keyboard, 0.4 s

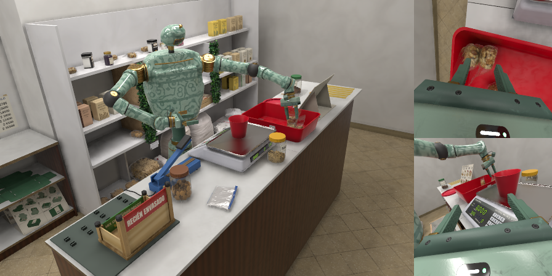R -116 735 1755, 96 4 29, 29 -1 -96, 100. L 484 798 1850, 12 95 -28, -74 27 61, 51. Base. Camera 942, -2 44 90, 100 5 0

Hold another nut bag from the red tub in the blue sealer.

L> f22 s4
